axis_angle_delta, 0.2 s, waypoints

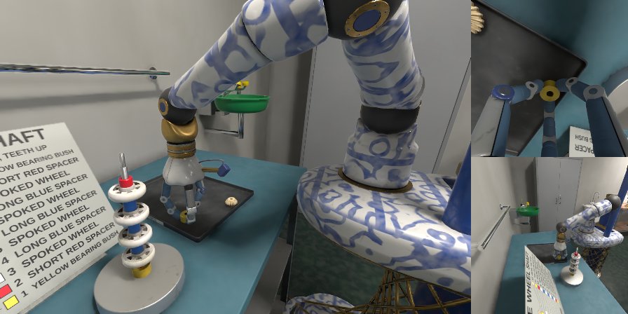R 445 253 35, -1 0 -100, 15 99 0, 22, tips 0 -18 146, 17 9 146, -18 10 146. Base. Camera 147 603 338, 41 -85 -34, -90 -44 1

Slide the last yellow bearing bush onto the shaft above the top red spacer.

position: 0.0 0.0 1.4; gripper: 0.8; thumb: 0.0 1.4 -0.7; index: -1.8 -1.0 -1.0; middle: 2.0 -1.1 -1.2
base: 0.1 0.0 0.0
